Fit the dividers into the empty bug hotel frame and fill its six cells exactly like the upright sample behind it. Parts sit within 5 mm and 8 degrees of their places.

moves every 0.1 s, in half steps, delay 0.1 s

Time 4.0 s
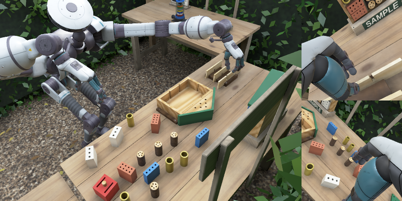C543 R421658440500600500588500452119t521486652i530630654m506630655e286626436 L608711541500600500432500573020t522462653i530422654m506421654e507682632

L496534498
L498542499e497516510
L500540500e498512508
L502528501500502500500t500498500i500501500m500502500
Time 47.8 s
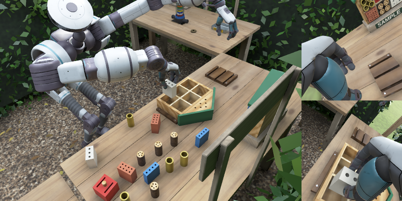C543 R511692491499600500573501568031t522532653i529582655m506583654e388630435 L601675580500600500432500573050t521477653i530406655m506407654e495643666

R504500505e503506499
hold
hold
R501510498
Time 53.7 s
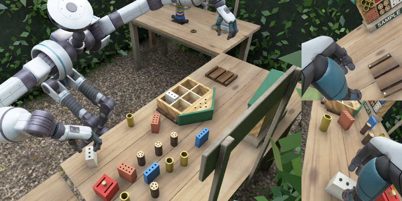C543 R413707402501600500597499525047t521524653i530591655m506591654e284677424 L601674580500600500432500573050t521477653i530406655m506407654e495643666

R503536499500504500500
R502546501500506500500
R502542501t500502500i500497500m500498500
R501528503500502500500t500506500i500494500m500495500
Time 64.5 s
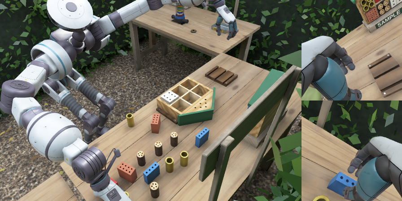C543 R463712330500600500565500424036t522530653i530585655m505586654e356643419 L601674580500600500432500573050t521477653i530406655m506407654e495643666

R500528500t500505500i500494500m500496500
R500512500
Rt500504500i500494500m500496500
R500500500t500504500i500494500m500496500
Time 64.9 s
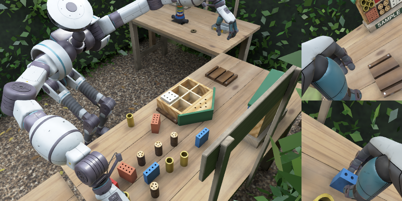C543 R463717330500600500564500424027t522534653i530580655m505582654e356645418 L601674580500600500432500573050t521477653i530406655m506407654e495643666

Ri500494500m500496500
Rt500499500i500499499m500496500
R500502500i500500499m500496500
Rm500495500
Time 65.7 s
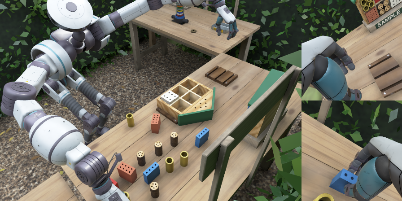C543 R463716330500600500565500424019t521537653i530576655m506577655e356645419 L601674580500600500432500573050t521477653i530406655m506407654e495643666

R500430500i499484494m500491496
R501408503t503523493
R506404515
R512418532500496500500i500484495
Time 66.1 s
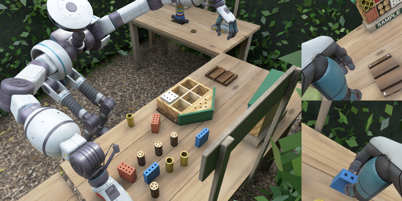C543 R464699331500600500565500424019t521537653i529575654m506576654e356639420 L601674580500600500432500573050t521477653i530406655m506407654e495643666

R525444559500488500500
R534468584500480500500
R539486599500470500500
R539494603500464500500
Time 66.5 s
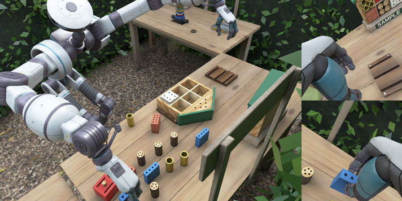C543 R470690347500600500575499433019t521537653i530575655m506576654e351633422 L601674580500600500432500573050t521477653i530406655m506407654e495643666

R541500604502462501500
R543502605502460501500
R543502605502460501500
R540500606503460499500
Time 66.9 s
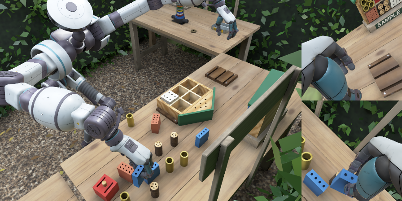C543 R478690367500600499589500454019t521537653i530575655m506576654e350633422 L601674580500600500432500573050t521477653i530406655m506407654e495643666

R540500606503460499500
R541502604503460499500
R543502605502460501500
R543502605502460501500
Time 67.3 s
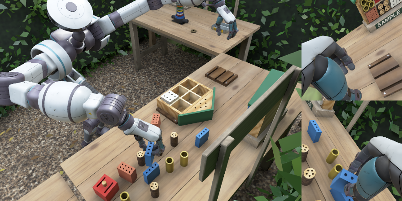C543 R487690389500600499598500481019t521537653i530575655m506576654e351633422 L601674580500600500432500573050t521477653i530406655m506407654e495643666

R543502605503460499500
R541502604503460499500
R541500604502460501500
R541500604502462501500
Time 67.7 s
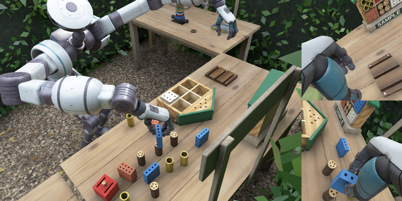C543 R496690411500600499599500511019t521537653i530575655m506576654e358634422 L601674580500600500432500573050t521477653i530406655m506407654e495643666

R543500605503462499500
R543502605503460499500
R541502604502460501500
R541500604502462501500
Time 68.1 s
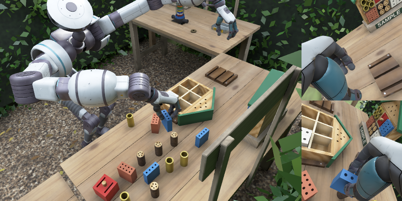C543 R506690436500600499591500542019t521537653i530575655m506576654e372636425 L601674580500600500432500573050t521477653i530406655m506407654e495643666

R541500604502462501500
R541500604501462498500
R539506601501468498500
R536508593502478501500
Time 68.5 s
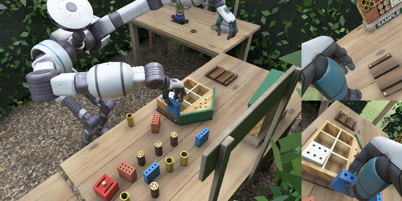C543 R514690456500600499578500563019t521537653i530575655m506576654e382637429 L601674580500600500432500573050t521477653i530406655m506407654e495643666

R528508570502488501500
R520506547
R508504523
hold
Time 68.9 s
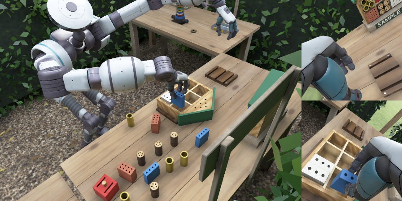C543 R520692470500600500573500569019t521537653i530575655m506576654e392638434 L601674580500600500432500573050t521477653i530406655m506407654e495643666

hold
hold
R504510502502502501500
R506520506504506502500
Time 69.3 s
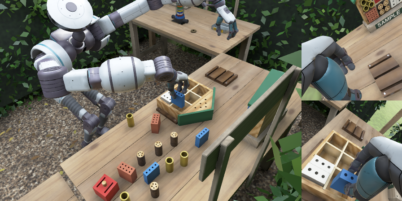C543 R519692470500600500573500569019t521537653i530575655m506576654e392638434 L601674580500600500432500573050t521477653i530406655m506407654e495643666

R505526503504504502500i500483494m500493497
R502526501
R498528499
R498530499
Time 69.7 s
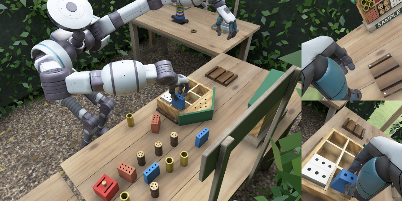C543 R520698470499600502574499567019t521537653i530575655m505576654e393640434 L601674580500600500432500573050t521477653i530406655m506407654e495643666

R498534499
R498538499
R498544499
R499544497
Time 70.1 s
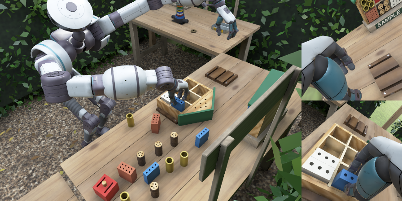C543 R520706470499600502574500567019t521537653i530575655m505576654e393643432 L601674580500600500432500573050t521477653i530406655m506407654e495643666

R499534497
R498518499
R499506502
hold
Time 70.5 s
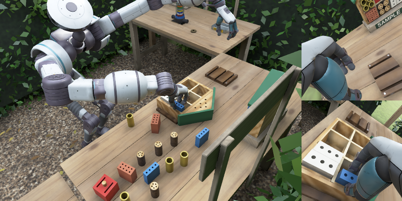C543 R520712470499600502574499567019t521537653i530575655m505576654e393646432 L601674580500600500432500573050t521477653i530406655m506407654e495643666

R500500500
hold
Rt503518495i499488496m501495498
Rt501506499i500496499m500498500
R500498500t500499500i500501500m500501500
hold
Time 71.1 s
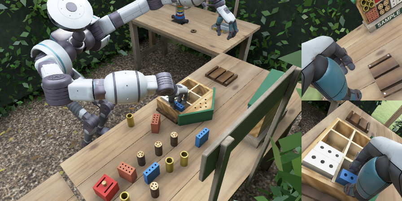C543 R520712470499600502574499567020t521536654i530576655m505577655e393646432 L601674580500600500432500573050t521477653i530406655m506407654e495643666

hold
Rt500500499i500501500m500501500
R500496500t500498500i500503500m500503500
R500484500t500494500i500508500m500506500
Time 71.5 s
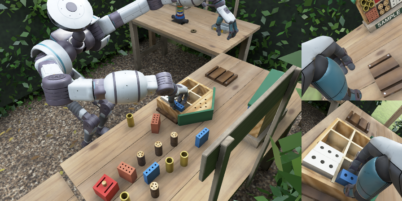C543 R520712470499600502574499567024t521534653i530578655m505579654e393646432 L601674580500600500432500573050t521477653i530406655m506407654e495643666

R496468498t500499500i500504500m500502500
R485458490500502500500t500498500i500504500m500503500
R467454477500506500500t500496500i500505500m500506500
R441462461500514500500t500492500i500508500m500509500
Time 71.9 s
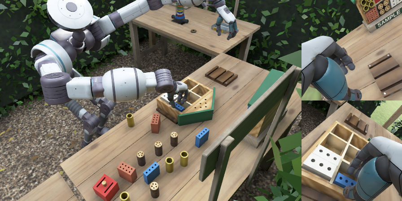C543 R519706469499600502575499567031t521531653i530583655m505582654e391644431 L601674580500600500432500573050t521477653i530406655m506407654e495643666

R421470448500524500500t500492500i500509500m500509500
R413476441500532500500
R414476444500536500500
R416478445500536500500
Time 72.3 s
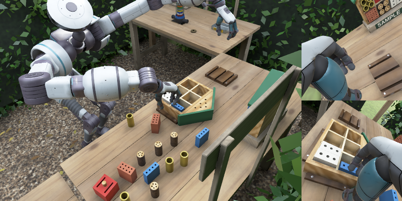C543 R503699459500600502585499553049t521523653i530593655m505593654e373637425 L601674580500600500432500573050t521477653i530406655m506407654e495643666

R418480446499536502500
R417480443499538502500
R417478443497538501500
R417478443497538501500
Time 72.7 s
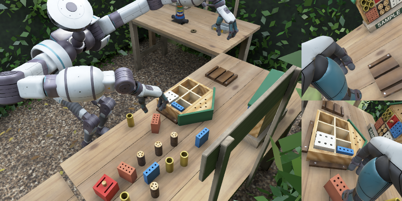C543 R483694446500600502597499524051t521523653i530594655m505593654e344631422 L601674580500600500432500573050t521477653i530406655m506407654e495643666

R418478446499538502500
R418478446499538502500
R417478443499538502500
R417478443499538502500
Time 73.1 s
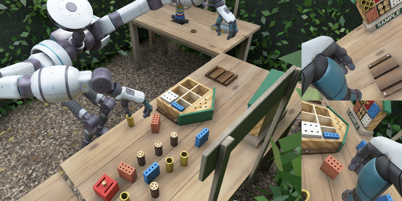C543 R467690436501600501600499500051t521523653i530594655m505593654e328631422 L601674580500600500432500573050t521477653i530406655m506407654e495643666

R417478443499536502500
R417478443497536501500
R415478442496538503500e427546501
R415478442498538504500e436552501
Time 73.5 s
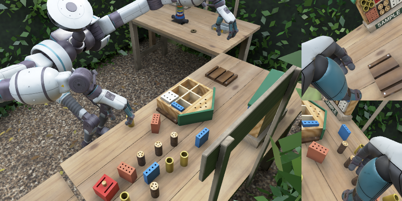C543 R450686424502600501596499473051t521523653i530594655m505593654e309637422 L601674580500600500432500573050t521477653i530406655m506407654e495643666

R417478443498538504500
R417478443498538504500
R415476442498538504500
R413476441498538504500
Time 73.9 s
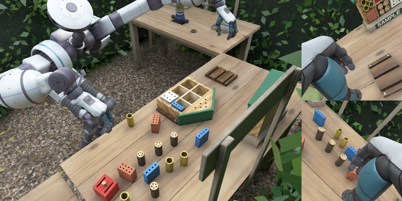C543 R432682412501600500585499447051t521523653i530594655m505593654e295650423 L601674580500600500432500573050t521477653i530406655m506407654e495643666

R412478440498534504500
R413480441500522504500
R419480444500512504500
R437484457
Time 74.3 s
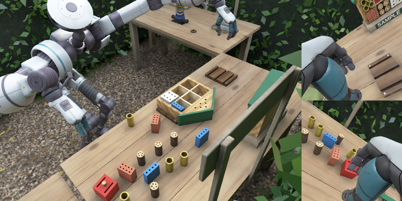C543 R413677401501600500570499429051t521523653i530594655m505593654e287665424 L601674580500600500432500573050t521477653i530406655m506407654e495643666

R456488472
R478494486
hold
R500498500499500502500
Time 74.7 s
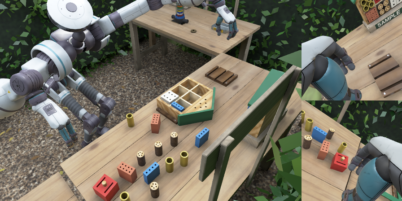C543 R403675394500600500569500427051t521523653i530594655m505593654e284675424 L600674580500600500432500573050t521477653i530406655m506407654e495643666

hold
hold
hold
hold
hold
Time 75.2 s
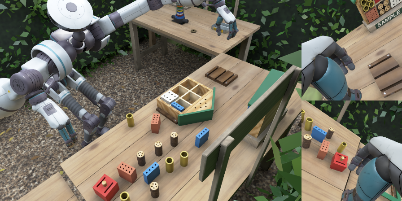C543 R403674394500600500569500427051t521523653i530594655m505593654e285674424 L601674580500600500432500573050t521477653i530406655m506407654e495643666

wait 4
Re504508497 Le502500501
hold
hold
Re506512497 Le500502500
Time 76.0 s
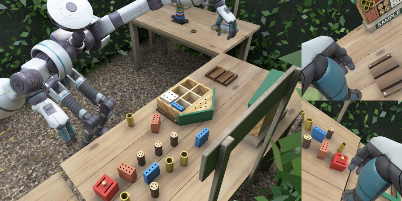C543 R403674394500600500569500427051t521523653i530594655m505593654e285675424 L601674580500600500432500573050t521477653i530406655m506407654e495643666

R501502498
Re509516496
hold
Re515522494
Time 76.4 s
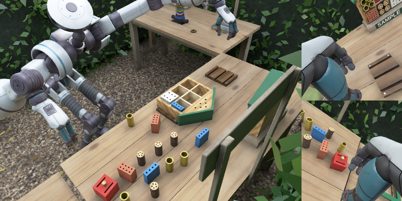C543 R404675394500600500569500428051t521523653i530594655m505593654e287678423 L601674580500600500432500573050t521477653i530406655m506407654e495644666

Re523532492
Re528540490
Re533544490
Re537548491
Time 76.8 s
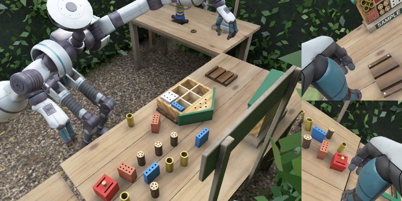C543 R404674394500600500569500428051t521523653i530594655m505593654e290684422 L600674580500600500432500573050t521477653i530406655m506407654e495643666

R498500499500502500500e539552492
Re548552492
Re549550493
Re549548495
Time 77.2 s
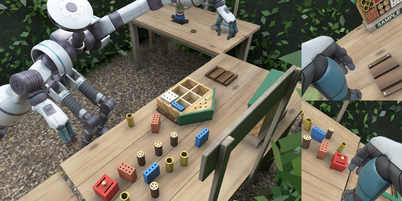C543 R403674394500600500568499427051t521523653i530594655m505593654e299695420 L601674580500600500432500573050t521477653i530406655m506407654e495643666

R499502502e552546496
Re556544498
Re539528499
hold
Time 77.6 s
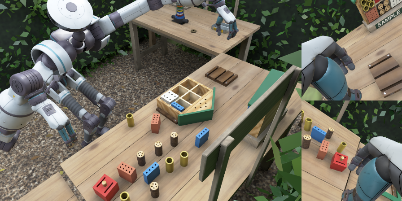C543 R403674394501600500568499427051t521523653i530594655m505593654e310706419 L601674580500600500432500573050t521477653i530406655m506407654e495643666

hold
hold
hold
hold
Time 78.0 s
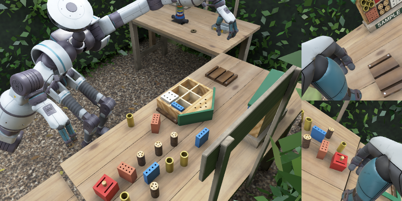C543 R403674394500600499568500427051t521523653i530594655m505593654e312707419 L601674580500600500432500573050t521477653i530406655m506407654e495643666

R517506498t500505500i499496500m501498500e492486498
R537512495t500507500i499494500m501495500e484466496
R563520489i500494500m500495500e486450492
R583528486t500504500i500496500m500495500e501452489
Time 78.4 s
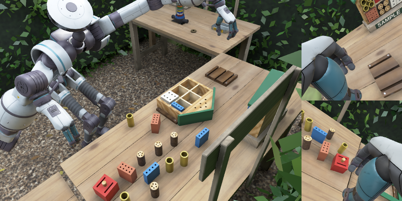C543 R409676393499600499568500427042t521528653i530589655m506590654e311704418 L601674580500600500432500573050t521477653i530406655m506407654e495643666

R596536482501498498500i500497500m500499500e532470488
R604538481t501506499i500495499m500498500e568502489
R608538481t501500500i500499500m500499500e591526492
R608540481t500499500i500501500e599532497
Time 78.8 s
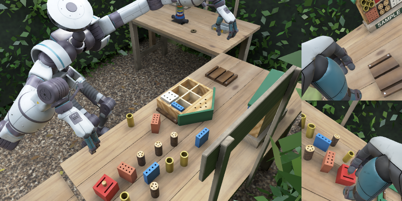C543 R429683389499600500569501428033t522532653i530584655m506587654e318698416 L601674580500600500432500573050t521477653i530406655m506407654e495643666

R608538481m500499500e595530502
R607538483
R607538483
R607540483
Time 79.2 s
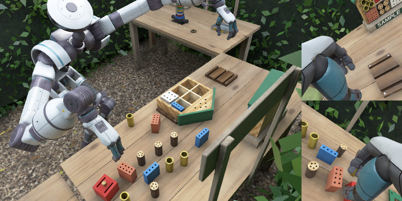C543 R454692385499600501569501428035t522530653i530586655m506586654e344705416 L601674580500600500432500573050t521477653i530406655m506407654e495643666

R607540483
R605542482
R599546486498498499500
R589546487
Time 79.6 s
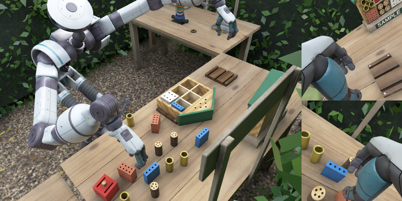C543 R473699381499600501569501428035t521530653i530586655m506586654e358707418 L601674580500600500432500573050t521477653i530406655m506407654e495643666

R568538489
R545526493
R521512495
R507504499
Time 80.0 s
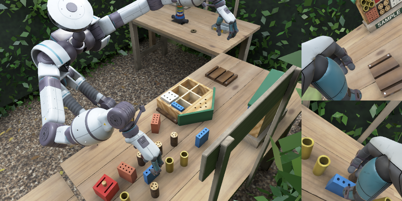C543 R486706379499600501570501428035t521530653i530586655m506586654e370708422 L601674580500600500432500573050t521477653i530406655m506407654e495643666

Re492498498
hold
hold
hold
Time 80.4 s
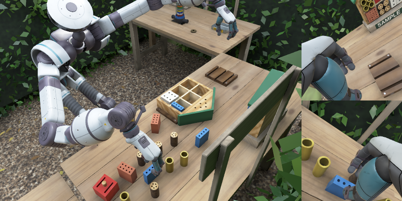C543 R486706379500600500570500428035t521530653i530586655m506586654e370708422 L601674580500600500432500573050t521477653i530406655m506407654e495643666

Re487480491
Re473462483
Re468454480
R500498500e471452482
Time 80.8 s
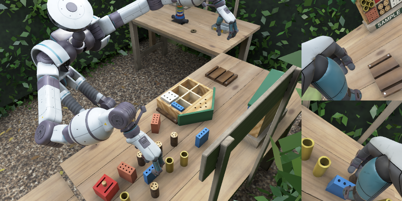C543 R486707379499600500569500428035t521530653i530586655m506586654e368704420 L601674580500600500432500573050t521477653i530406655m506407654e495643666

Re472452485
Re475454487
Re477454488
Re476454489
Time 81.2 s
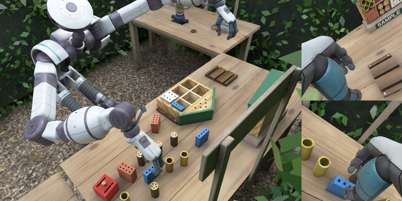C543 R486707379499600500569500428035t521530653i530586655m506586654e362694417 L601674580500600500432500573050t521477653i530406655m506407654e495643666

Re480452491
R500498500e483454493
Re482454495
Re484456496
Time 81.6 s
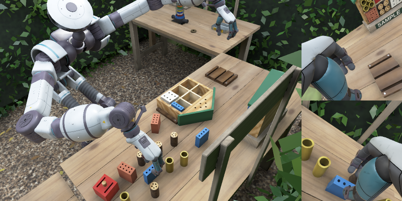C543 R486707379499600500569500428035t521530653i530586655m506586654e358681415 L601674580500600500432500573050t521477653i530406655m506407654e495643666

Re486456497
hold
Re496486500
hold
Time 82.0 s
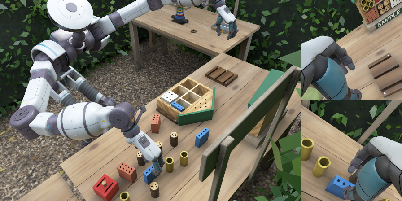C543 R486707379500600500569500428035t521530653i530586655m506586654e356676414 L601674580500600500432500573050t521477653i530406655m506407654e495644666

hold
hold
R502502501
R500510500
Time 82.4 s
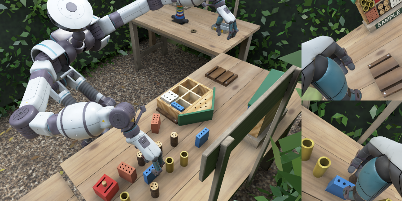C543 R486707379500600500569500428035t521530653i530586655m506586654e356675414 L601674580500600500432500573050t521477653i530406655m506407654e495643666

R499520502
R498534499
R498542499
R498538499
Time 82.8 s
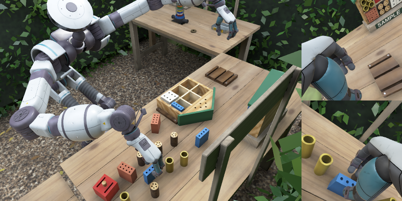C543 R486713379500600500569500428035t521530653i530586655m506586654e355678414 L601674580500600500432500573050t521477653i530406655m506407654e495643666

R498528499t500502500i500497500m500498500
R498514499t500505500i500494500m500495500
R500508500i500494500
R500504500t500504500i500494500m500495500
